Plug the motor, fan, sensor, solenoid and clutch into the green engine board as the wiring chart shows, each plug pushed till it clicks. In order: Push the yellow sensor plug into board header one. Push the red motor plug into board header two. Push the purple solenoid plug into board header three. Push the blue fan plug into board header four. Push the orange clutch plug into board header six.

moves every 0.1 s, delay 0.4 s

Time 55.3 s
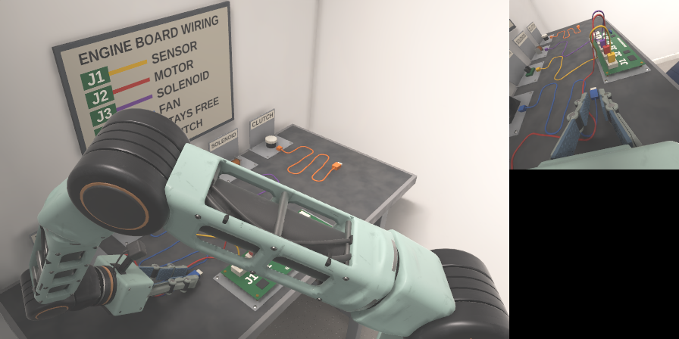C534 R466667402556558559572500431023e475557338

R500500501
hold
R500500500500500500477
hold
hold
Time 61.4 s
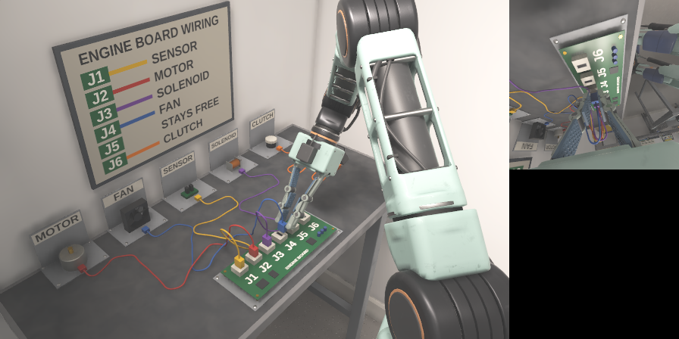C534 R519657436460581457574500432017e542543400

R500498498
R502498494
R503498491
R503499493
R502499497
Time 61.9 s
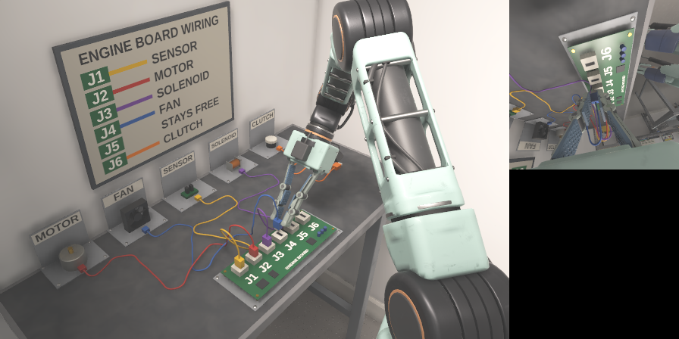C534 R517657439460581457574500432017e541544401

hold
hold
hold
hold
hold
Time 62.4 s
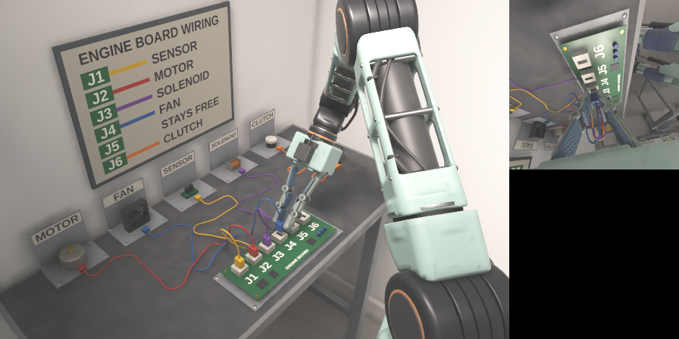C534 R518656436460581457573500432017e542542399

R500501500501500500500
R500502500
R499503500501500499500
R500504500
R500505500
R501507500
R500510500501500499500
R500512499
